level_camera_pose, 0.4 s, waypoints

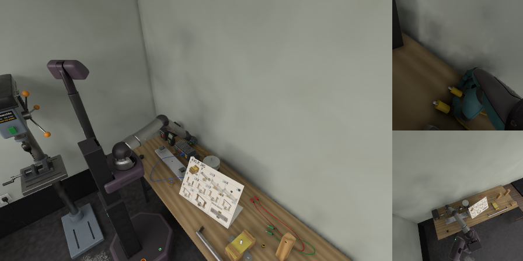R -87 1233 1538, -13 98 12, 69 0 72, 13, tips 17 27 106, 17 67 108, 6 43 74, -10 40 66, -21 39 60. Base. Camera 1229, -2 57 82, 100 3 0
R478808634487598512569500572013t500500500i500500500m500500500r500500500l500500500 B500500500

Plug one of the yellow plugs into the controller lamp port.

R478808635487598512569500572007t500505500i500495500r500500499
